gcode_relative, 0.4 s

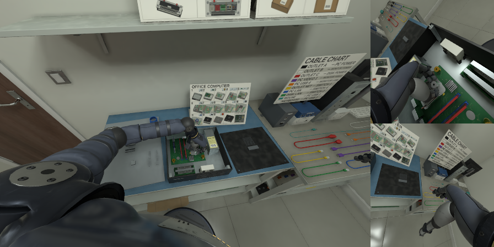R 410 -409 374, 0 0 -100, 100 0 0, 96, tips 15 -12 123, 21 106 124, 4 106 125, -13 107 122, -28 104 102. L 478 100 65, -6 22 -97, -28 93 23, 24, tips 15 -28 124, 24 -66 125, 6 -66 125, -10 -40 64, -22 -39 59. Base. Camera 122 29 727, 60 24 -76, 37 -93 0

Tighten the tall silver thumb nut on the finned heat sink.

T2 G91 G1 X0.0 Y-0.1 Z-0.6 A-0.1 B0.1 C0.3 S14.6
T2 M100 (thumb) 0.2 -5.2 0.0
T2 M100 (index) 0.0 4.6 0.0
T2 M100 (middle) 0.5 4.6 0.4
T2 M100 (ring) 0.0 -0.1 1.1
